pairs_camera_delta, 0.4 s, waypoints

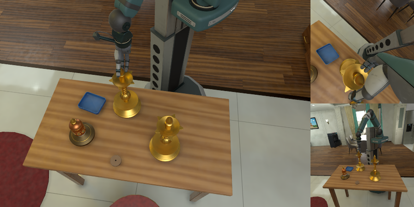R -143 -135 926, -12 91 40, 12 -39 91, 70, tips 15 4 124, 22 89 126, 4 89 126. Base. Camera 1033, 2 -49 -87

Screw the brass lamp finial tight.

position x=+1 y=-11 z=-19 rotation rx=+0.0 ry=+0.0 rz=-0.1 grip=+1 thumb thumb_x=+0 thumb_y=+0 thumb_z=+0 index index_x=+0 index_y=+0 index_z=+0 middle middle_x=+0 middle_y=+0 middle_z=+0 | base forward=+0 left=+0 turn_left=+0.0
